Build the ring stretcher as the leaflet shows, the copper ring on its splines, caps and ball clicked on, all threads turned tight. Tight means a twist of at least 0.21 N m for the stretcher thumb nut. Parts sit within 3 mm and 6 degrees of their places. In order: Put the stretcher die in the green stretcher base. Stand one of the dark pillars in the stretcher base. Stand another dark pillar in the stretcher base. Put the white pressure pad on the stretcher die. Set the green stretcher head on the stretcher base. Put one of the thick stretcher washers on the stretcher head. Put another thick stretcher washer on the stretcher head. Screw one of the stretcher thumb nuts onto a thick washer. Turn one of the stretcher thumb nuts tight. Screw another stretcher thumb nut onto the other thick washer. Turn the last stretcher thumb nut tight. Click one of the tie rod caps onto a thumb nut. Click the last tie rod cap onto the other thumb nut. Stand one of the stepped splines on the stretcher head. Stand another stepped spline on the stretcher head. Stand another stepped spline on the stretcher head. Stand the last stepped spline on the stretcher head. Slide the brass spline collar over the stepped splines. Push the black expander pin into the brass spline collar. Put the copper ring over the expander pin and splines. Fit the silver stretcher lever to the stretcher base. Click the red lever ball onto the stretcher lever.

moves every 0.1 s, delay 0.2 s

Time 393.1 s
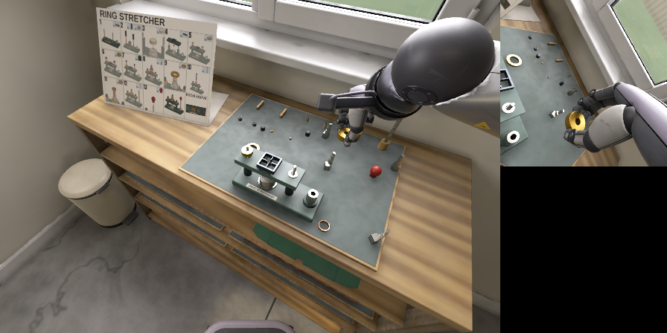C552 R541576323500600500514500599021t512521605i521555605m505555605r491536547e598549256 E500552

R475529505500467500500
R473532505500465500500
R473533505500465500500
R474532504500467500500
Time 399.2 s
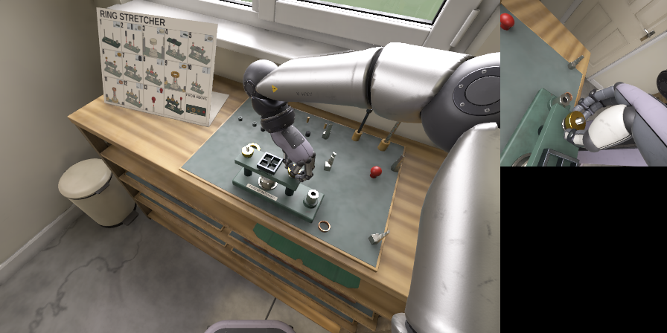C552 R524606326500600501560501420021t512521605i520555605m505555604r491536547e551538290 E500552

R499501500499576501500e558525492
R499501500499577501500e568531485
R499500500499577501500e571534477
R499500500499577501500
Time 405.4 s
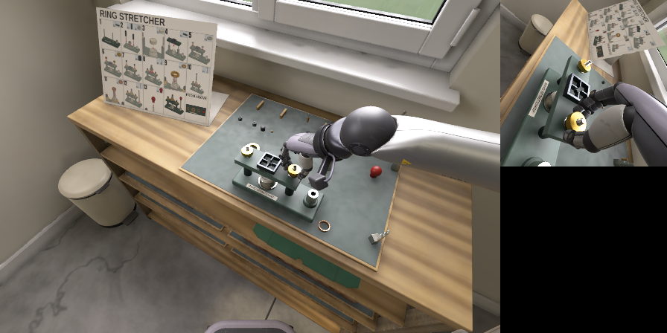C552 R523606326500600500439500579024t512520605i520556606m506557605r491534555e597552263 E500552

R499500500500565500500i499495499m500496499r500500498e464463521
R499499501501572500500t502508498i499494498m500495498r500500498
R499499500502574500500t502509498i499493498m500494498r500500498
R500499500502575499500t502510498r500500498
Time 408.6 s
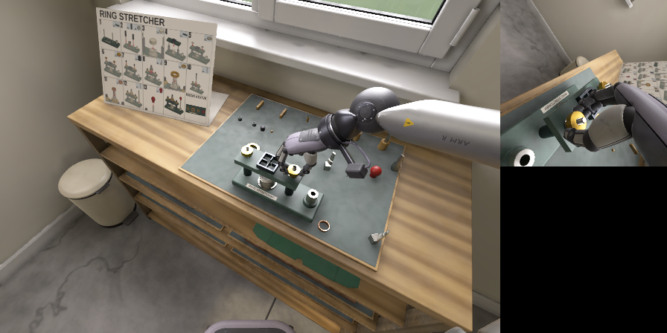C552 R523606326500600500406500534022t513522605i520556605m506556605r491536547e592547265 E500552

Rt501511497i499495499
R499500499500499500500t501505499i500498500m500498500
Rt500499500i500501500m500501500
R499500499500498500500t500498500i500502500m500502500
R499500499500494499500t500497500i500503500m500503500
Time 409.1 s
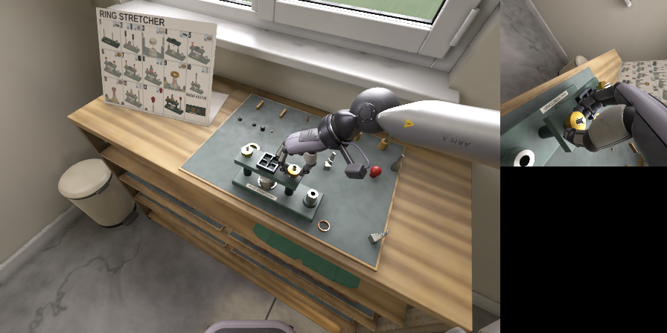C552 R523606326500600500406500535022t513521605i520556605m506556605r491536547e592547265 E500552

R499500500500476499500t500497500i500504500m500504500
R499499500500454499500i500502500
R499500501500437500500i500502500r500499504
R499499500500429501500
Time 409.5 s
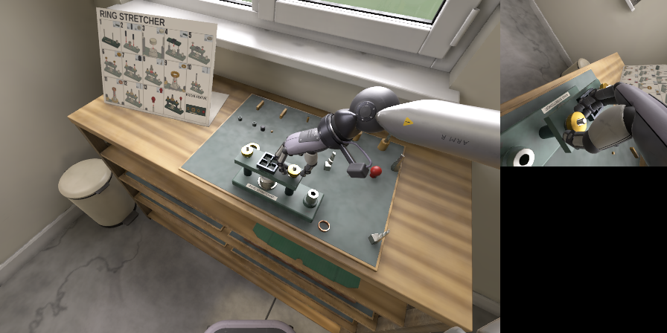C552 R523606326500600500404500528028t513518605i520559605m506559605r491536547e592548267 E500552

R498499500499426502500r500499504
R498499499499425501500r500499504
R498499499499424501500r500499504
R498499499499424501500
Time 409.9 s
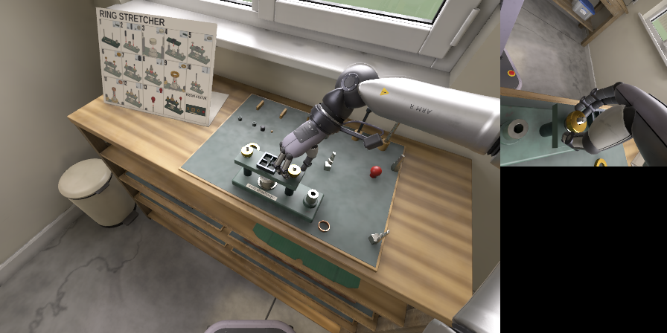C552 R523606326501600500409501459031t513517605i520561605m506561605r491535551e585552279 E500552

R499499499499424500500
R499499499500424500500r500500501
R499499499500425499500e461489514
R499499499500425499500e461474504
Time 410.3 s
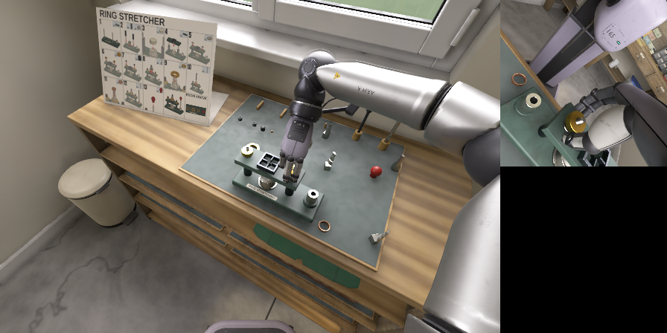C552 R523606326500600500468500405031t513517605i520561605m506561605r491534555e571554291 E500552

R499498499500425499500e460459494
R499498499500425499500e462450484
R500498499500425499500e473454479
R501498499499425499500
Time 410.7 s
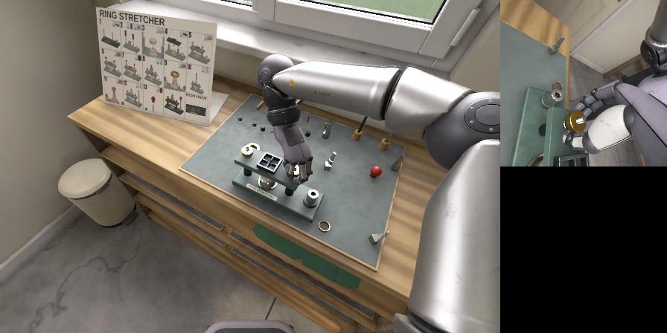C552 R523607326499600501548501412031t513517605i520561605m506561605r491534555e559548294 E500552

R501499499499424499500
R501499500499424499500
R500499499500424499500
R499499499500425500500
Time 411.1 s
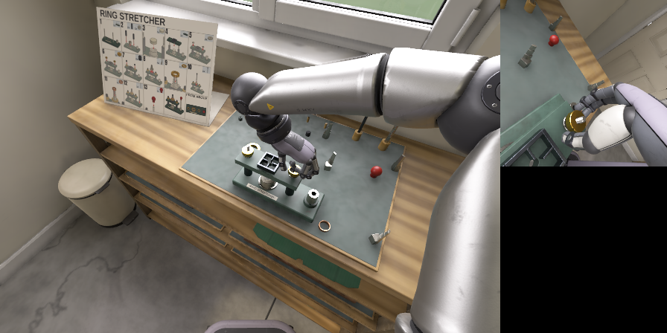C552 R524606326499600500597501475031t513517605i520561605m506561605r491534555e554536288 E500552

R498499499500425500500
R498499499500425500500
R499499499500425500500
R499499498501425500500
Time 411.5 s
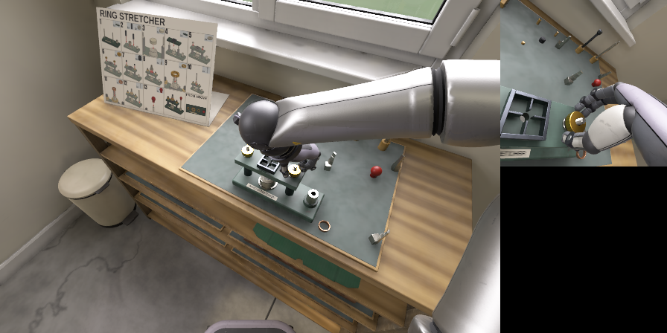C552 R524606326499600500584501554031t513517605i520561605m506561605r491534555e565533281 E500552

R499499498501425500500
R499499499501425500500e556543468
R499499500501428500500
R499499500501432500500
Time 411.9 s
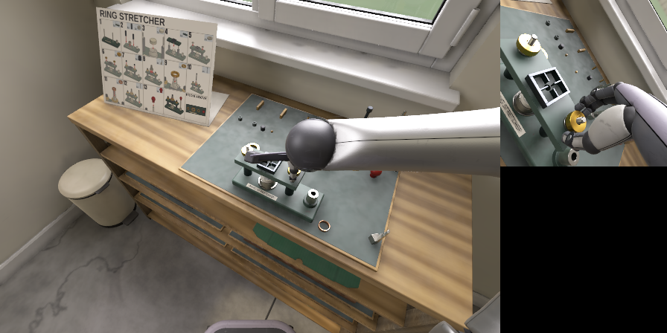C552 R523606326500600499509501600031t513517605i520561605m506561605r491534555e588543268 E500552

R499498501502447501500
R499498501502467501500
hold
hold
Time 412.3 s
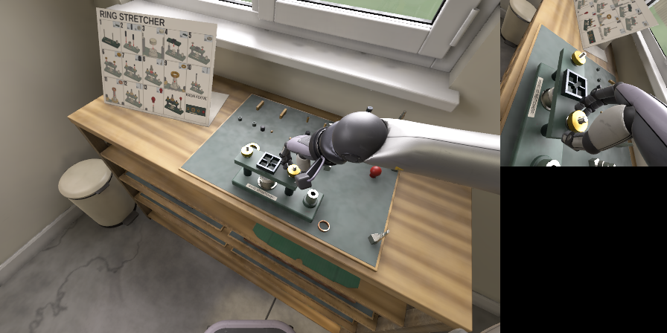C552 R523607326501600499448501585031t513517605i520561605m506561605r491534555e596551264 E500552

hold
hold
Rt500502500i500499500m500499500
Rt500506500i500495500m500495500
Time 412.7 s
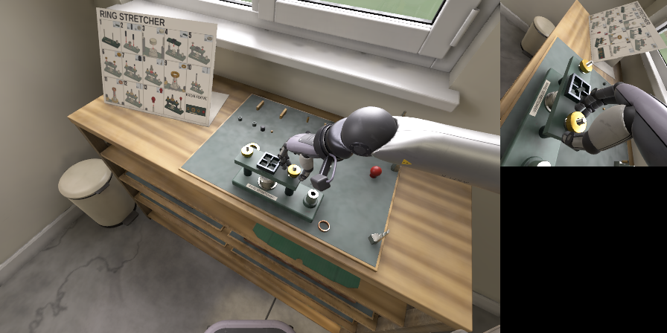C552 R523606326500600500436500577031t513517605i520561605m506561605r491534555e597553263 E500552

R499500500500501500500
R499500500500502500500t500506500i500495500m500495500
Rt500501500
R499500500500502500500t500505498m500498499
R500500500500506500500t501510497i499496498m499497498r500500498
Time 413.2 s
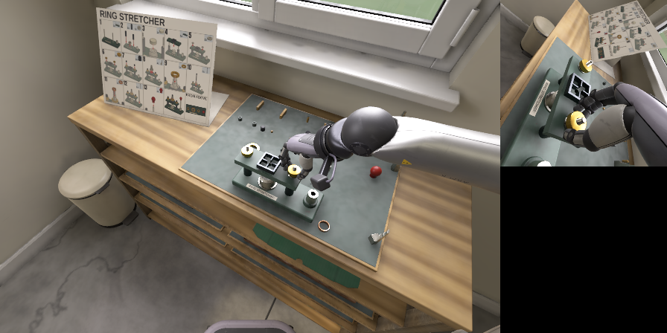C552 R523606326500600500437500578024t513521605i520557606m506557605r491534555e597553263 E500552

R500500499500522499500t501513496i499495498m499495498
R499499499500540499500r500500498e488482507
R499499500500557499500i499494499r500500498
R499499500501567500500t501510498r500500498
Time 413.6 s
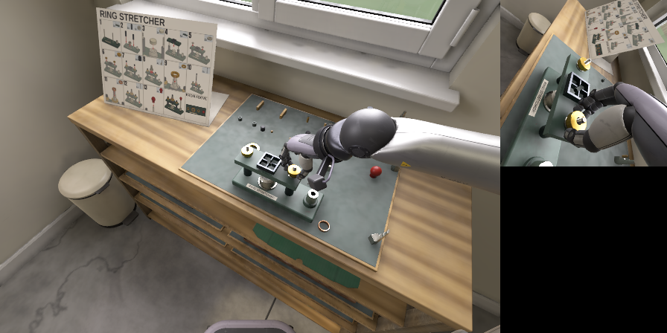C552 R523607326500600500443500582022t513522604i520556605m505557605r491534554e596552263 E500552

R499499501502572500500r500500498
R499499501502575500500
R500499500502576500500r500500498
R500499500502576500500
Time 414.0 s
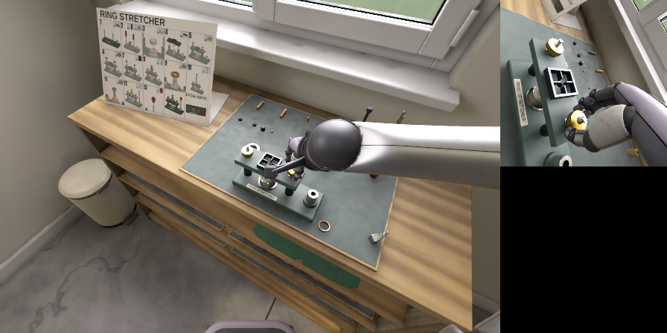C552 R523607326500600498504501600021t513523604i520557605m505557605r491534552e587542269 E500552

R500499499501575499500
R500499499501575499500t501512497r500501498
R499499499500575499500
R499499499500575499500
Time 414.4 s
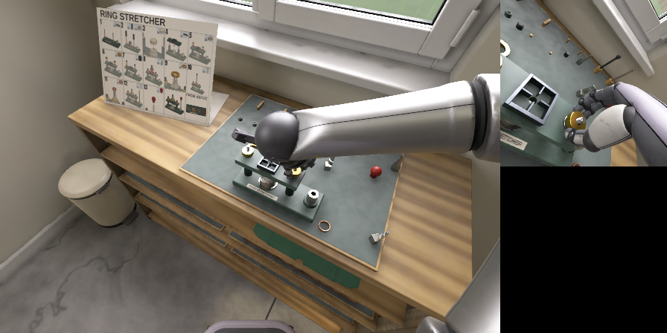C552 R524607326499600499576501565021t513522605i520556605m505556605r491534550e569534279 E500552

R500500499500575499500e466508518
R500500499500575499500r500501499
R499499499500575499500e481509512
R499499499500574499500
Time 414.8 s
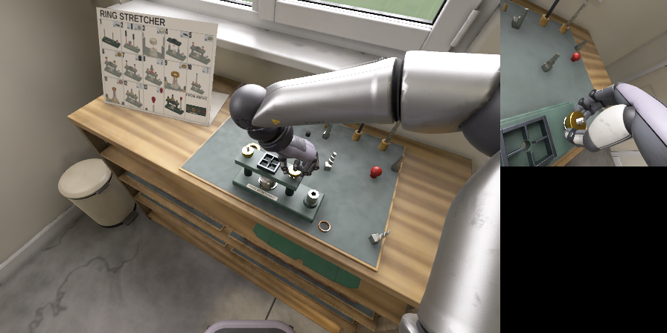C552 R524607326499600500599501488021t513522605i520556605m505556605r491535548e555535287 E500552

R499499499500574500500e505514509
R499499499500574500500
R499499499500575500500
R499499499500575500500e540515496
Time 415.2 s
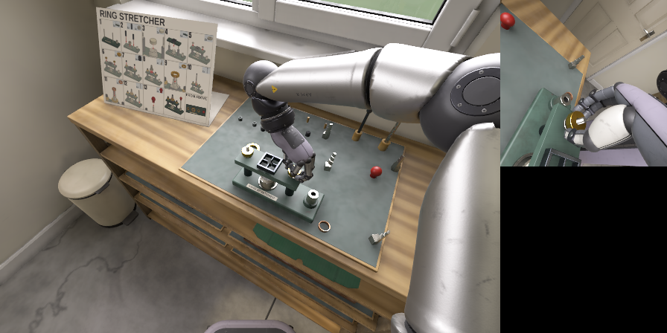C552 R524607326500600500560500420021t512522604i520556605m505556605r491536547e551538290 E500552

R499500499500575500500e556523492
R499500499499575500500e567531486
R499499499499575500500e570534478
R499499499499576500500e565527469
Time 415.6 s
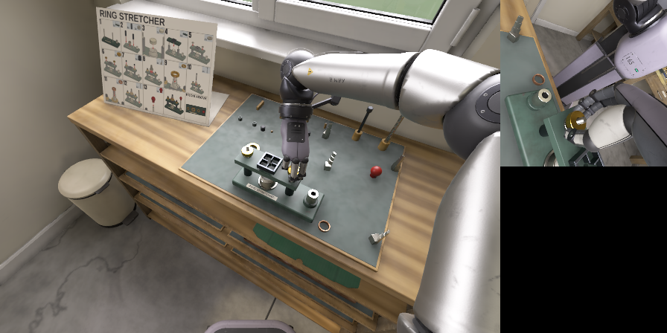C552 R523607326500600501483501401021t513522604i520556605m505556605r491536547e562543290 E500552

R499499499500576500500
R499499499500576500500
R499499499500575501500
R498499499500574501500
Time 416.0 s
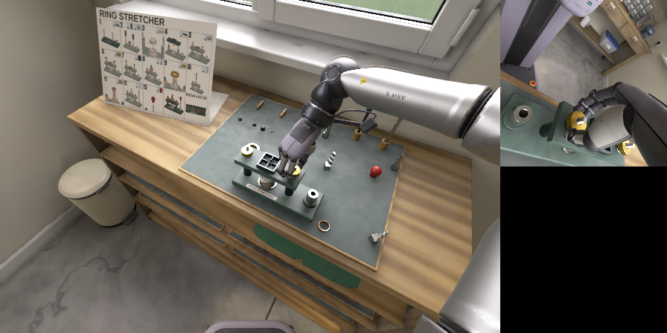C552 R523607326501600501416501445021t512522604i520556605m505556605r491536547e582551282 E500552

R498499499500559502500
R498499500501537502500
hold
hold
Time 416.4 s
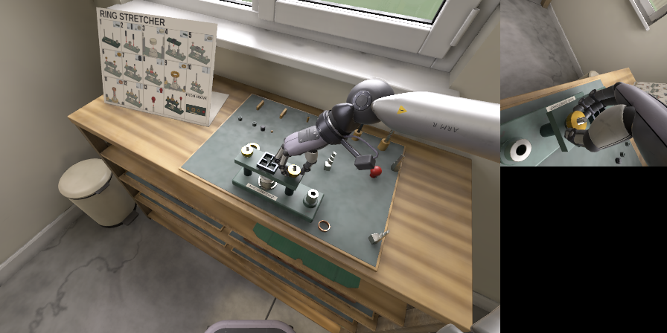C552 R523607326501600500402501520021t512523604i520556605m505557605r491536547e591547268 E500552

hold
hold
R499499500500499500500t502510498m501496499
Rt501505499i499498499m500498499
